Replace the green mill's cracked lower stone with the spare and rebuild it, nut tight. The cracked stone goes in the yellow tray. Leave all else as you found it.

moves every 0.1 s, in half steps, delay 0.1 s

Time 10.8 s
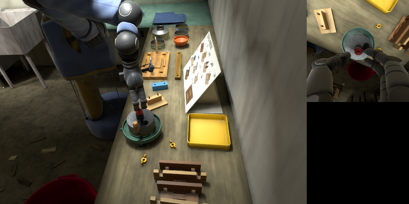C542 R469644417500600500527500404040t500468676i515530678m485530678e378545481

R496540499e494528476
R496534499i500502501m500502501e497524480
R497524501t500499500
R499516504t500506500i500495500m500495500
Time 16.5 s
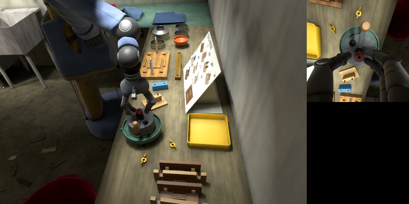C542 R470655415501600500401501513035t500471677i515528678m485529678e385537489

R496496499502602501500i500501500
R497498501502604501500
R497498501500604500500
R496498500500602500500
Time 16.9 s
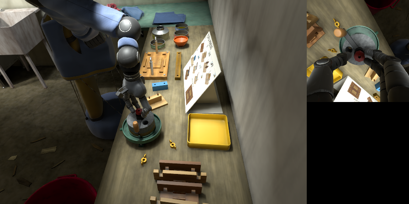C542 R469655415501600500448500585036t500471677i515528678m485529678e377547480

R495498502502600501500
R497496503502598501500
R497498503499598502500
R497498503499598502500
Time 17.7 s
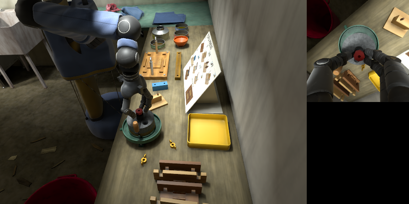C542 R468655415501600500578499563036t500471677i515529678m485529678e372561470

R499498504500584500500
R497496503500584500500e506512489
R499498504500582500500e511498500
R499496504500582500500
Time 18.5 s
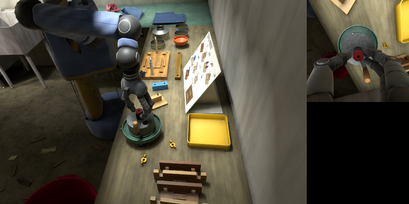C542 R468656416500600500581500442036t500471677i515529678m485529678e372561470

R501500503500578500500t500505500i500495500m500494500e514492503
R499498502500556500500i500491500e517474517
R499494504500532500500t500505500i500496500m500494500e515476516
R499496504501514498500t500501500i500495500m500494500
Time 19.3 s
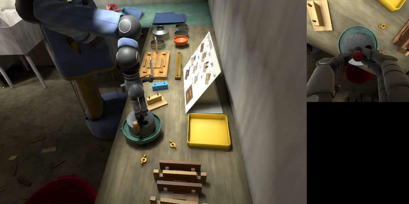C542 R469656416500600500533500406022t500476677i515520678m485520678e373556473

Rt500518493i500489496m500489496
R499494502500490500500t500518492i500488495m500488495
R497494501500456500500t500516494i500490496m500490497e516486508
R498496499498420499500t500513495i500492497m500492497
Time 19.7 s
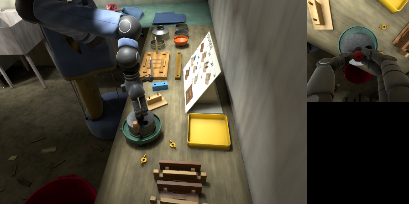C542 R469656416500600501546500411019t500478676i515519677m485519677e374555474

R498494499498402499500i500493498m500493498
R498494499498398499500t500512496e527466525
R499496497500398500500t500511496i500493497m500494498
R499494497500396500500
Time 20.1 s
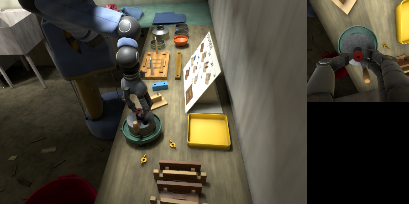C542 R468656416500600500591500458020t500477676i515520677m485519677e376549478

R499496497498396499500i500494497
R499496497498398499500t500511496i500494498
R499494497498398499500e536468529
R499494497500396500500t500510496m500495498
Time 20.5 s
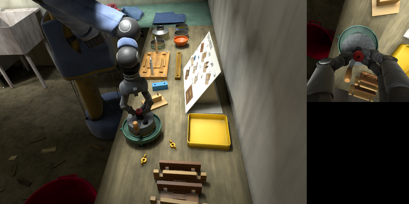C542 R468656416500600500590500543020t500478676i515520677m485520677e383539487

R501496498498396499500m500494498
R501496498498396499500t500509497
R501496498498398499500e545476529
R503496499500398500500
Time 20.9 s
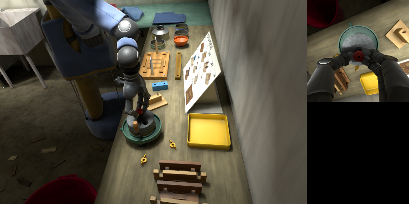C542 R469656415500600500542500591020t500478676i515521677m485520677e388534493

R502496501500398500500
R502496501499398497500
R500496500499400497500
R500494500498404499500e523498507
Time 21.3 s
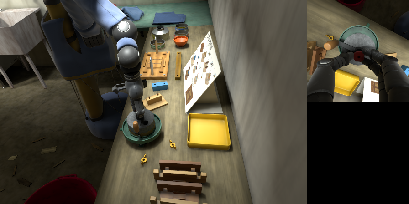C542 R469656415500600500467500594020t500478676i515521677m485520677e397528501

R502496501498406499500e507506494
R499496502499408497500e503508491
R499496502498408499500e503506491
R499496502498406499500e504508489
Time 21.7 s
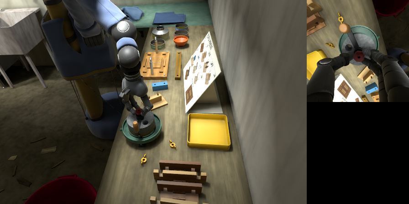C542 R469655416500600500409500542020t500479676i515521677m485521677e399526503

R499496502500406500500e504508489
R499496502500406500500e502510488
R499496502500406500500e502508488
R497496501498408499500e502508490
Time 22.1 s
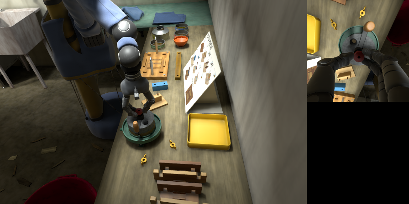C542 R469655416500600500404500472020t500479676i515521677m485521677e398526503

R497496501498408499500e502508490
R497496501500406500500e502508488
R497496501500408500500t500507498i500494498m500494499e502508488
R497496501500434500500t500503499i500497499m500498499
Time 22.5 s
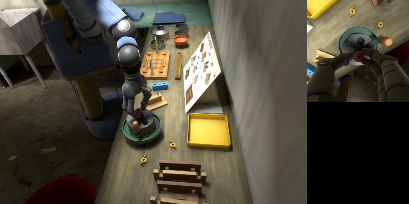C542 R469655416500600500438500422020t500478676i515520677m485520677e398526503

R500496500501466498500t500500499i500501500m500501500e506508489
R500496500t500499500i500502500m500503500
R498496499500500500500t500498500i500504500m500504500
R499496502500536500500t500497500i500505500m500504500
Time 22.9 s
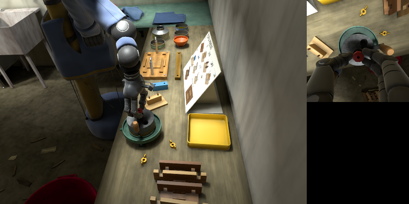C542 R469655416500600500457500410025t500475676i515522677m485523678e398526503

R501496503500580500500t500495500i500506500m500505500
R498498499500604500500e465538451
R498496499500608500500
R498496499500608500500
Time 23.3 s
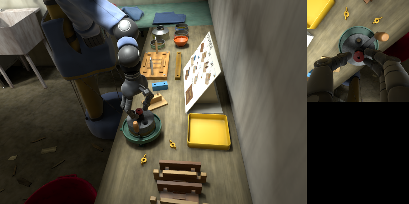C542 R469655416500600500413500451034t500471676i515527677m485527678e392530497

R500496500500608500500
R500498500500606500500
R498498499500604500500
R496496500500602500500
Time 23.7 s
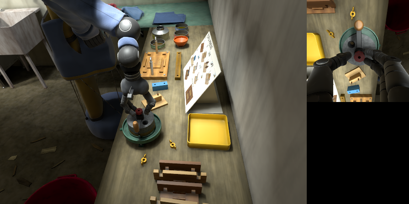C542 R470655415501600500405501531035t500470676i515528677m485528678e384538489

R496496500502602501500
R497496501502604501500
R497498501500604500500
R496498500500602500500
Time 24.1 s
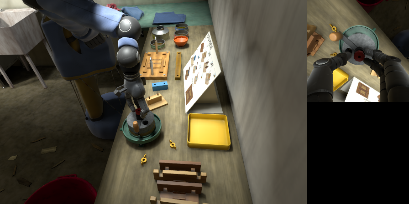C542 R469655415501600500464501593035t500470676i515528677m485528678e377548479

R497496501502598501500
R497496501502598501500
R497498503500598500500
R497498503500598500500
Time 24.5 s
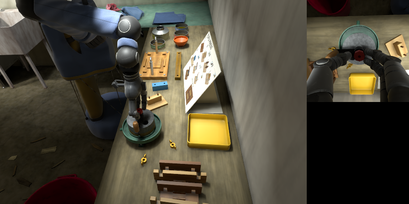C542 R469655415501600500530500595035t500470676i515528677m485528678e374554474

R496498505502598501500
R497496503502598501500
R499496504500592500500e510512491
R499498504500586500500e513496500
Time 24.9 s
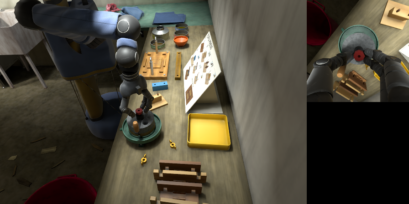C542 R468655415501600500587499549035t500470676i515528677m485528678e371561469

R498496506500584500500
R499498504500584500500e509508493
R499498502502582501500e513498500
R499496504500582500500
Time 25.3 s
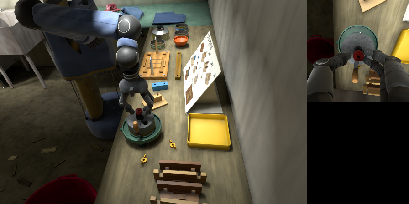C542 R468655416500600500598500479035t500470676i515528677m485528678e372560470

R499496504500582500500e507508494
R499498504501582498500e511498500
R500496504501584498500
R501496503500584500500e507508494
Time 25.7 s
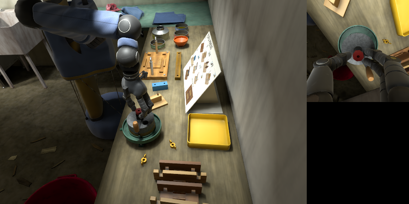C542 R468655416500600500572500430035t500470676i515528677m485528678e372560470

R500498500500570500500t500505500i500493500m500496500e515482510
R499496504500546500500i500491500e516472519
R498496506500524500500i500497500e512482513
Rt500505500i500496500m500496500
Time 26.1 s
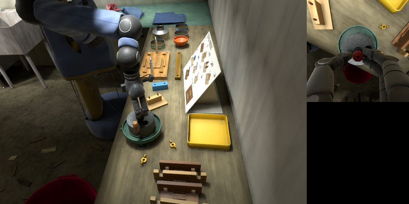C542 R469655416500600500534500406027t500474676i515522678m485525678e373557472

Rm500496500
R499498502501500498500t500499500
Rt500502499i500501500m500501500
Rt500507498i500497499m500498499
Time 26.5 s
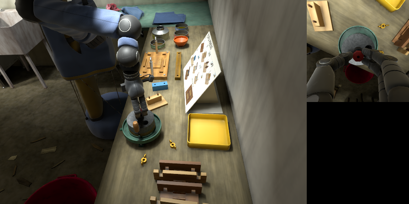C542 R469655416501600500532500405024t500475677i515521678m485522678e373556473

Rt500512496i500494498m500495498
R497496501500478500500t500507498i500497499m500497499
R498496499498438499500i500496499m500496499
R498496499498412499500t500507498m500496499e523472519
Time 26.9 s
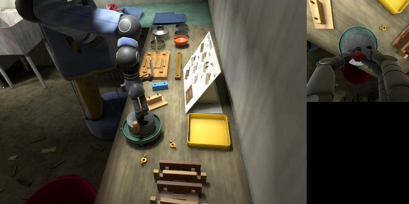C542 R469655416501600500552500414021t500477676i515520677m485521677e374554474

R496496499499402502500t500509497i500495499m500495499
R496496499498400499500t500510497
R499496497498400499500i500494498m500494498
R497496497500398500500e531468525
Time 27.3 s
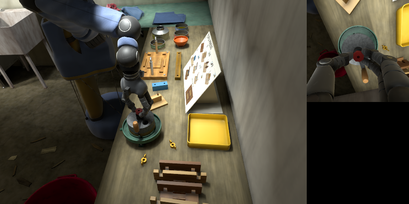C542 R468655416500600500596500473020t500477676i515520678m485521677e377546481

R499496497500396500500
R499496497498396499500
R499496497498396499500e536470530
R501496496498398499500
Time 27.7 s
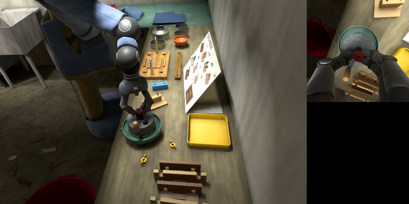C542 R468655416500600500591500540020t500478676i515520677m485520677e382540486

R501496496498398499500
R501496498498398499500
R503496499500398500500e545476529
R503496499500396500500
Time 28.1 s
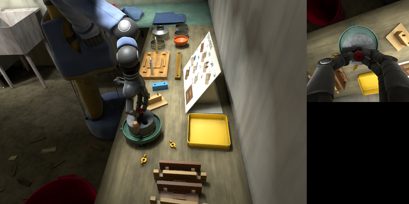C542 R469655415500600500537500593020t500478676i515521678m485521677e389533494

R502496501499396497500
R502496501499398497500
R502496501498402499500e533492514
R502496501498404499500e519500501
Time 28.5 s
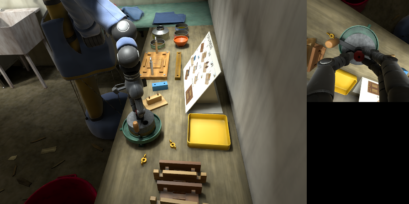C542 R469655415500600500453500588020t500479676i515521678m485521677e399526503

R501496503498406499500e505506491
R499496502500408500500i500492497e503508491
R499496502500408500500e503510491
R499498502501406498500e502508490
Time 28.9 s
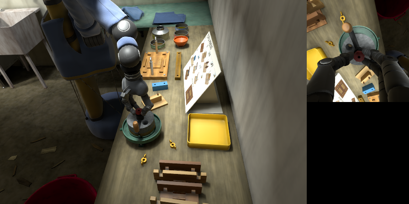C542 R469655415500600500410500544020t500479676i515521677m485522677e399526503

R499496504499406497500e502508490
R499496502498406499500e502508488
R499496502498406499500e502508488
R497496501500408500500e502508488
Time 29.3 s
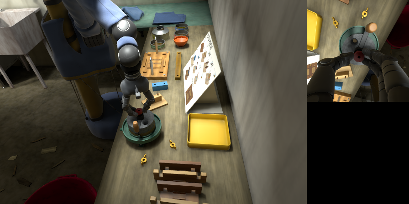C542 R470655416500600500406500465020t500479676i515521677m485522677e398526503

R497496501500408500500e504510489
R497496501500406500500e503508491
R497496501498414499500t500506498i500495499m500495499e502508490
R497496501498444499500t500502500i500499500m500499500
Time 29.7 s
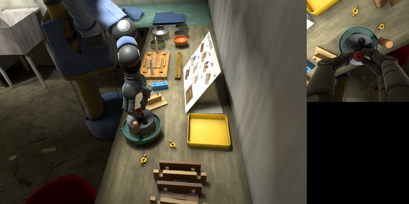C542 R469655416500600500450500414020t500478676i515520677m485521677e397526503

R498496499500474500500t500499500i500501500m500501500e506508489
Rt500498500i500503500m500503500
R500498500500510500500t500497500i500504500m500504500
R499498502500550500500t500496499i500505500m500505500
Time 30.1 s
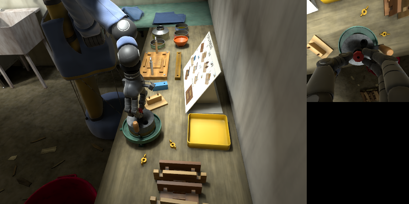C542 R469655416500600500459500409025t500475677i515522677m485523677e397526503

R499496502501590498500t500495499i500505500m500506500
R498496499501606498500t500496500m500503501
R498496499500608500500
R500496500499608502500i500502500
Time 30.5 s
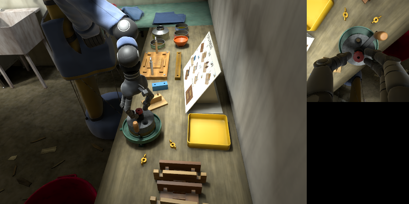C542 R469655416501600500411501454035t500471676i515527677m485529678e391531497

R500496500500608500500i500501501
R498498499500606500500
R496498499500606500500
R496496500500606500500
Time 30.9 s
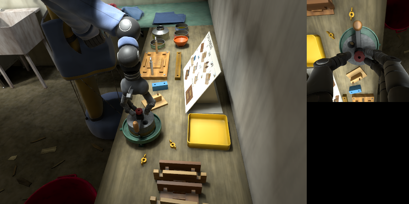C542 R470655415501600500410501544036t500470677i515529678m485528678e382540486

R497496501502604501500
R497496501502602501500
R497498501500602500500
R496498500500600500500
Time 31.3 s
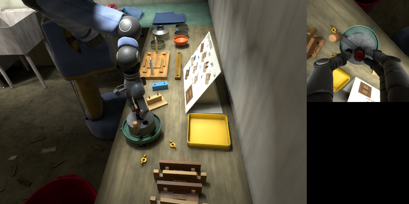C542 R469655415501600500459500591036t500470677i515528678m485528678e378546480

R497496501502600501500
R497496503502598501500
R497498503500598500500
R497498503500598500500
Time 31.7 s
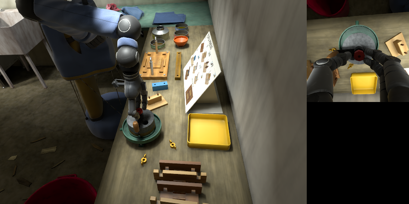C542 R469655415501600500543500590036t500470677i515528678m485528678e373556473

R497498503502598501500
R497496503502594501500e508520484
R499496504500588500500e511502498
R498496506500584500500
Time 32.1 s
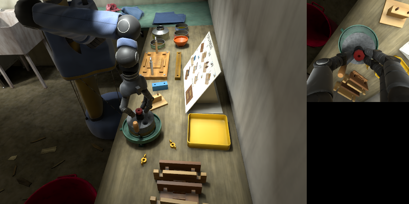C542 R468655415501600500588499547036t500470677i515528678m485528678e372560470

R498498506500584500500e509510493
R497500501500584500500e513496500
R499496502500582500500
R499496504501582498500e506510489
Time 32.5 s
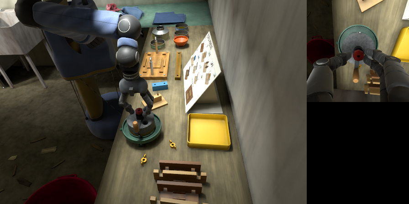C542 R468655415500600499599500484036t500470677i515528678m485528678e372560471

R499498504501582498500e509498499
R499496504500582500500
R500496504500584500500e507512492
R501498503501584498500e511500500
